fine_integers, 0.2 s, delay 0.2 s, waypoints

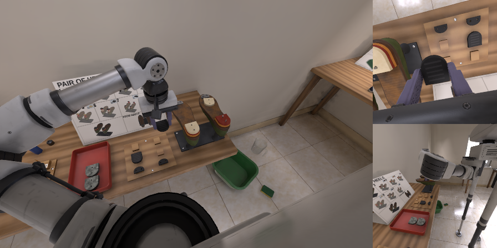R 593 -65 205, 0 0 -100, 0 100 0, 44. Base. Camera 242 -27 608, 60 -23 -76, -35 -94 0
59335,-6505,20501,-2,31401,76,4401,0,0,0

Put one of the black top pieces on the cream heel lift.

57073,-14397,23376,2,31413,-1,3313,0,2,-2
